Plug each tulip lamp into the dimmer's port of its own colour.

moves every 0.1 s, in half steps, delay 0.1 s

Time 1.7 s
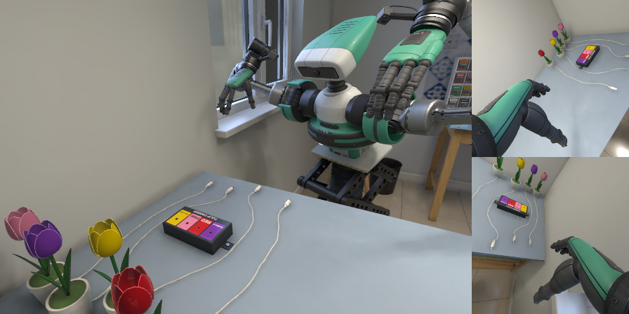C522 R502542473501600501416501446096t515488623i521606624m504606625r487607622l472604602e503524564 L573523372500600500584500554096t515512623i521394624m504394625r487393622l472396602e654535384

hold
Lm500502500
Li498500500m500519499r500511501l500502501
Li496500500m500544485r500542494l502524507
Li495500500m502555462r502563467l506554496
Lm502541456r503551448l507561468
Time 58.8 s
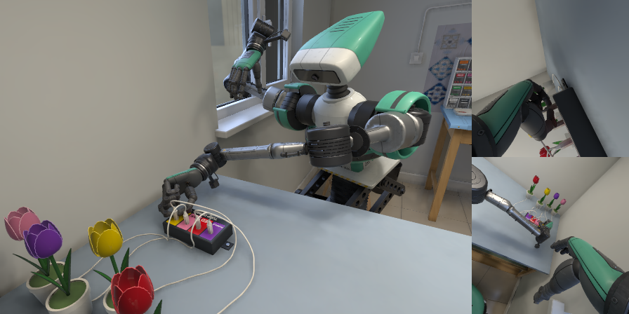C522 R510527465501600501435501424096t515488623i521606624m504606625r487607622l472604602e499525550 L455587382503537407600496502000t517464606i518444608m507455563r490457556l479458551e551548388

Lt501489494i502512493
Lt501488493
hold
Lt500489494i496513491
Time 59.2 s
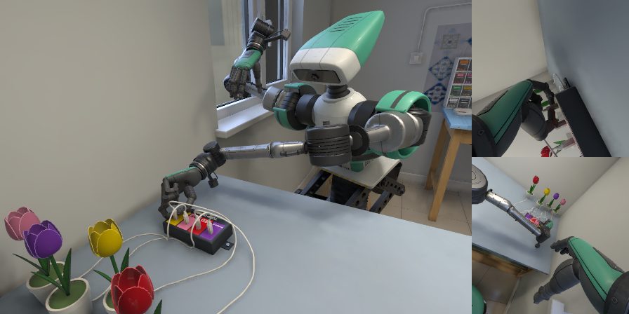C522 R510527465501600501435501424096t515488623i521606624m504606625r487607622l472604602e499525550 L455586382503536407600497502001t520465606i527443610m507455563r490457556l479458551e551548388

L502506504t499494497i494510493
L502504504t501500500i501500500
L501502506t501501500i505498501
L502502508t501502500i504497501
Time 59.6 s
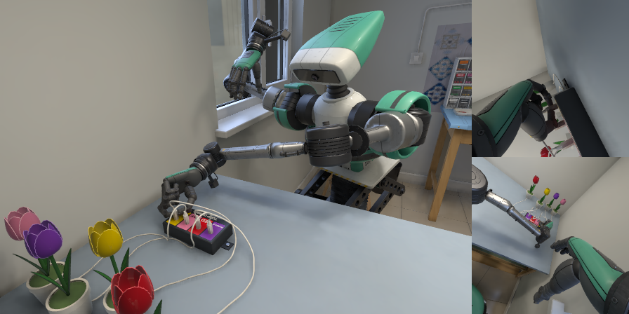C522 R510527465501600501435501424096t515488623i521606624m504606625r487607622l472604602e499525550 L455587382503536407600497501002t519466606i524442610m507455563r490457556l479458551e551548388

L502502516t500502500i501497500e498512503
L503494525t500504500i501495499m500500502r500501501l500501501e493508510
L513482542t499509500i498491498m500501505r500501502e496492509
L529464555t499506500i495492498m500502507r500502506l500501504e499474504
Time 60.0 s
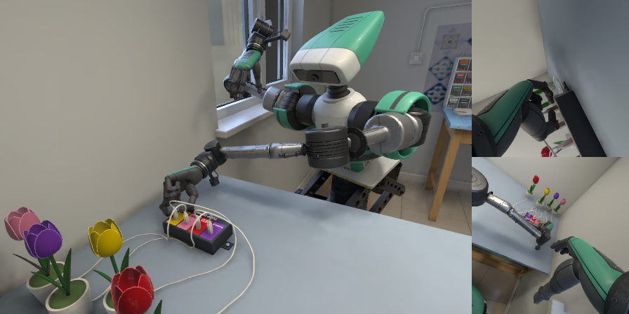C522 R510527465501600501435501424096t515488623i521606624m504606625r487607622l472604602e499525550 L457585389503537407600496501012t518473606i524435609m507456566r490458557l478459552e551548390

L551450554t499503500i494495499m500501507r500501504l500501503
L565440542m500500506r500502506l501502506
L573432524i498500500r500501505
L574426510i498501499l500501504
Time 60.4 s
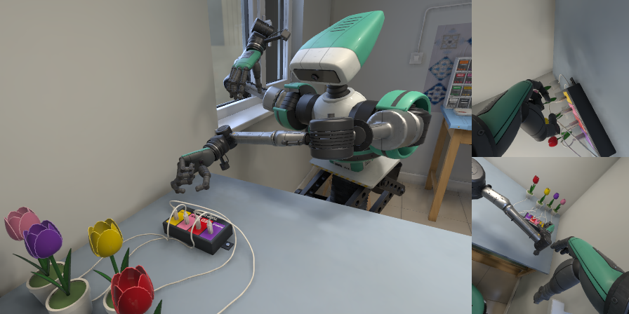C522 R510527465501600501435501424096t515488623i521606624m504606625r487607622l472604602e499525550 L470573397502536407600497501014t518474606i519432608m507456573r491460564l479461558e554542385

L568428501500498500500l500500502e532454461
L557432497
L542446494m500500501
L528460494r500500501
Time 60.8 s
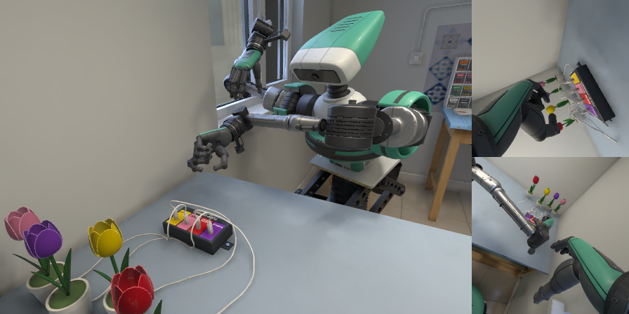C522 R510527465501600501435501424096t515488623i521606624m504606625r487607622l472604602e499525550 L479562396502536407600497501014t517474606i517433607m507456574r490460565l479461559e559534378

L515476495
hold
hold
hold
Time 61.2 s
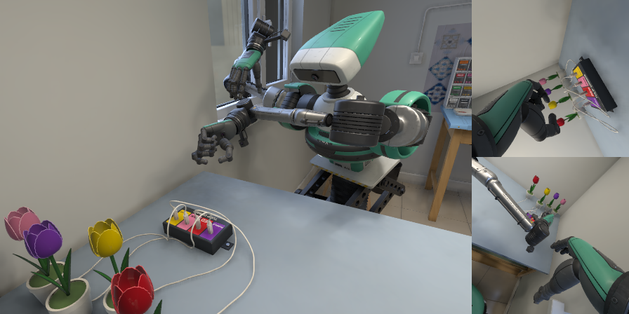C522 R510527465501600501435501424096t515488623i521606624m504606625r487607622l472604602e499525550 L481559396503537407600496501014t517474606i517433607m507456574r490460566l479461559e560532377

hold
hold
hold
hold
